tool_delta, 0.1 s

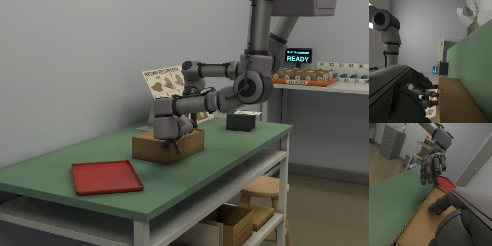R 17 445 1985, 4 98 -20, -45 -16 -88, 96, tips 15 -13 123, 25 99 126, 5 105 124, -11 41 61, -27 39 55. L -27 434 1832, -28 54 79, -75 40 -53, 96, tips 15 13 122, 26 -104 125, 5 -104 125, -11 -40 66, -27 -37 60. Base. Camera 1379, 0 21 98, 100 0 0

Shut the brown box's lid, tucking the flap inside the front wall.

R501501504502501501492t500504501i500505499m500499501r500501500l500500500 L501499500500500500492t502491503i500501500m500500500r500499500l500500500 B500500500
